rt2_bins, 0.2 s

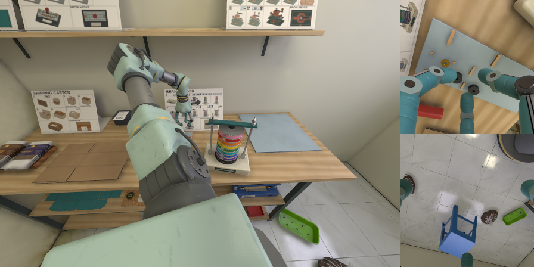R 281 -517 321, 1 0 -100, 42 91 0, 140, tips 0 -79 146, 67 39 146, -68 39 147. L 141 728 169, 0 -1 -100, 64 -76 1, 32, tips 0 24 147, 21 -12 147, -20 -12 147. Base. Head 74 41. Camera 46 82 647, 21 72 -66, 96 -28 0

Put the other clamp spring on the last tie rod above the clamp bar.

0 128 128 128 128 128 128 5 128 128 128 128 128 128 128 128 128 108 144 106 129 128 119 198 128 128 128 128 128 128 128 128 128 128 128 128 128 128
